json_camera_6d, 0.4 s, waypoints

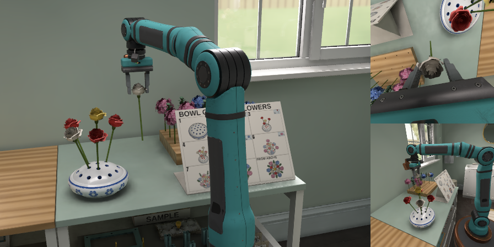R -177 -125 1531, 1 96 29, -96 10 -26, 56. Base. Camera 1423, -1 -95 -30
{"arm": {"position": [-0.177, -0.125, 1.531], "rotation": [0.281, 0.279, -0.918, -0.960, 0.096, -0.265], "gripper": 0.056}, "base": [0.000, 0.000, 0.000]}

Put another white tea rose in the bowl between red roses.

{"arm": {"position": [-0.333, -0.094, 1.467], "rotation": [0.278, 0.165, -0.946, -0.960, 0.082, -0.268], "gripper": 0.054}, "base": [0.000, 0.000, 0.000]}
